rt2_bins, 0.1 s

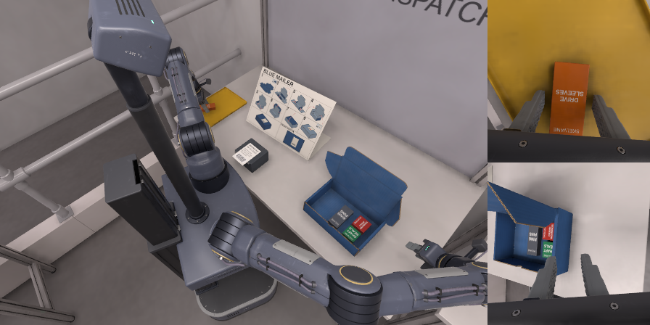R 557 -407 1000, 12 57 -81, 43 -77 -47, 30. L 181 714 820, 26 -5 -96, -20 -98 0, 60. Base. Camera 57 -488 1831, 14 58 -80, 93 -35 -9

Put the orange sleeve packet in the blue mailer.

0 128 128 128 128 128 128 185 128 128 128 128 128 127 210 128 128 128
